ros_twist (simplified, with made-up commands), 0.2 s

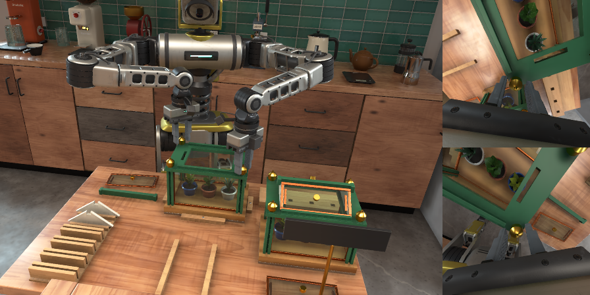R 261 -74 192, 0 0 -100, 49 -87 0, 35. L 464 98 192, 0 0 -100, -65 76 0, 35. Base. Camera 1378 -117 735, -88 14 -46, 14 99 5

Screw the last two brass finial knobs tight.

right_twist: {linear: {x: 0.000, y: 0.000, z: 0.000}, angular: {x: 0.00, y: 0.00, z: 2.04}}
right_gripper: {position: 0.035}
left_twist: {linear: {x: -0.001, y: 0.000, z: 0.000}, angular: {x: 0.00, y: 0.00, z: 2.04}}
left_gripper: {position: 0.035}
cmd_vel: {linear: {x: 0.000, y: 0.000}, angular: {z: 0.00}}
